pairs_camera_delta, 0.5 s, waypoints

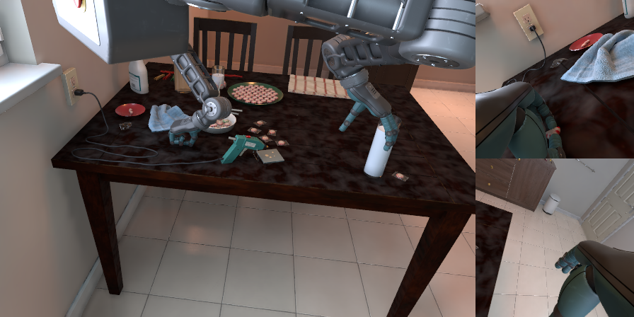R 324 -61 890, -7 82 57, 84 36 -41, 96, tips 15 -12 123, 21 106 124, 4 106 125, -13 107 122. L -200 -47 1239, -18 74 65, 97 23 1, 1, tips 18 -34 106, 19 -57 108, 6 -44 74, -10 -40 66. Base. Camera 649, 6 -83 -55

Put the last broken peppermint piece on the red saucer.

R: position x=+0 y=+0 z=+0 | L: position x=-3 y=-9 z=-4 rotation rx=+0.0 ry=-0.1 rz=+0.1 grip=-1 thumb thumb_x=+0 thumb_y=-3 thumb_z=-1 index index_x=+0 index_y=+4 index_z=-2 middle middle_x=+0 middle_y=+0 middle_z=-5 ring ring_x=+0 ring_y=+0 ring_z=-5 | base forward=+0 left=+0 turn_left=+0.0
